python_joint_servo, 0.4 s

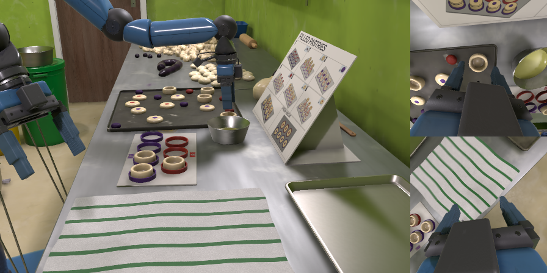R joints 45 -3 132 9 -96 -13, 395 -478 171, 50 -27 -82, -48 -88 0, 94. L joints -4 41 53 0 -91 -3, 681 177 66, 7 -1 -100, -12 -99 0, 63. Torso joints 702. Base. Camera 681 -1099 456, -5 93 -37, 100 5 -1
right.servo_j([0.782, -0.052, 2.311, 0.159, -1.674, -0.219])
right.gripper.move(0.094)
left.servo_j([-0.062, 0.724, 0.932, 0.004, -1.589, -0.061])
left.gripper.move(0.063)
torso.move(0.702)
base.move(0.000, 0.000, 0.000)

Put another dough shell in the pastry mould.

left.servo_j([-0.062, 0.734, 0.833, 0.004, -1.501, -0.061])
